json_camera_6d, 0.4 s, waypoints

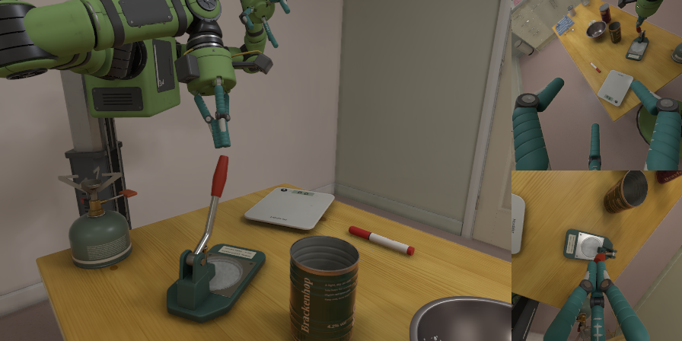R -55 -49 585, 19 98 -8, 37 -15 -92, 2. L 43 -370 921, 30 79 -54, -92 9 -38, 102. Camera 362, -2 -96 -30
{"right": {"position": [-0.055, -0.049, 0.585], "rotation": [0.908, -0.145, 0.394, 0.373, -0.151, -0.915], "gripper": 0.002}, "left": {"position": [0.043, -0.370, 0.921], "rotation": [0.252, -0.611, -0.751, -0.920, 0.090, -0.382], "gripper": 0.102}}

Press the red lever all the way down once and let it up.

{"right": {"position": [-0.042, -0.014, 0.621], "rotation": [0.908, -0.143, 0.393, 0.372, -0.152, -0.916], "gripper": 0.000}, "left": {"position": [0.043, -0.370, 0.922], "rotation": [0.253, -0.611, -0.751, -0.920, 0.089, -0.382], "gripper": 0.102}}
